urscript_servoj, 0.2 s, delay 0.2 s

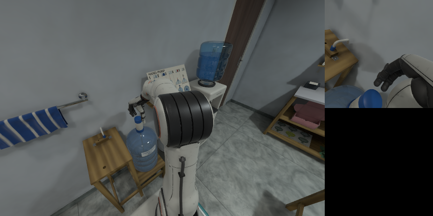R joints 23 4 109 22 48 -71, 606 -119 170, 0 0 -100, 96 26 0, 68, tips 21 22 176, 34 111 178, 9 111 177, -14 58 87, -30 56 80. Torso joints 397. Base. Camera 11 103 698, 64 -48 -60, -60 -80 0
servoj([0.3927, 0.0710, 1.9043, 0.3782, 0.8364, -1.2467])
rq_move(128)
set_thumb([0.021, 0.022, 0.176])
set_index([0.034, 0.111, 0.178])
set_middle([0.009, 0.111, 0.177])
set_ring([-0.014, 0.058, 0.087])
set_little([-0.030, 0.056, 0.080])
set_torso([0.397])
set_base([0.000, 0.000, 0.0000])

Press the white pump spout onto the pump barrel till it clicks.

servoj([0.3917, 0.0653, 1.8882, 0.3555, 0.8596, -1.2327])
set_index([0.034, 0.110, 0.178])
set_middle([0.009, 0.110, 0.177])
set_ring([-0.014, 0.057, 0.092])
set_little([-0.030, 0.056, 0.083])
set_base([0.000, 0.000, 0.0001])
